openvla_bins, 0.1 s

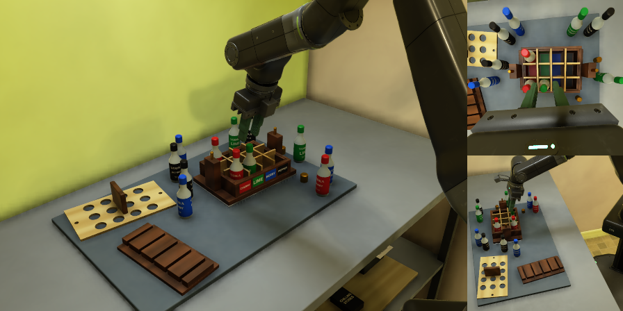R 36 -54 1053, -17 75 64, 73 -34 60, 30. Base. Camera 621, -2 -88 -48

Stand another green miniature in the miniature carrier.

125 118 142 128 127 130 70 128 128 128
